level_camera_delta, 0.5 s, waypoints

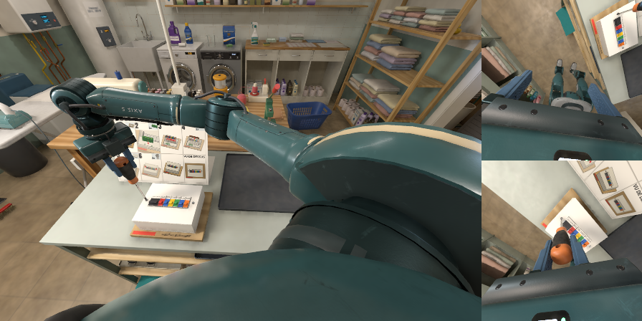R -335 358 338, -1 100 0, 60 1 80, 32. L -334 163 24, 0 100 0, 70 1 71, 109. Base. Head -45 44. Camera 626, 0 70 72, 100 0 0

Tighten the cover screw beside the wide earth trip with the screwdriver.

R501500506502368501468 L500500500
